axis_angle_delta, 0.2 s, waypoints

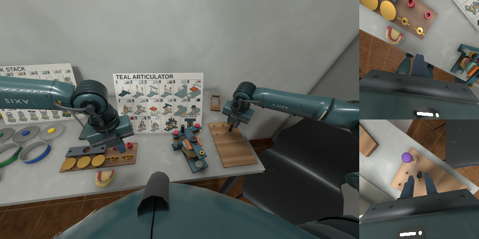R 491 -323 69, 17 -17 -97, -70 -71 0, 27. L 365 147 152, 0 0 -100, 27 -96 0, 0. Base. Head -8 46. Camera 109 -11 534, 69 -10 -72, -14 -99 0

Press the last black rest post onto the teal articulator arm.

right position: 0.0 0.0 -1.6
left position: 0.0 0.0 0.0
base: 0.0 0.0 0.0
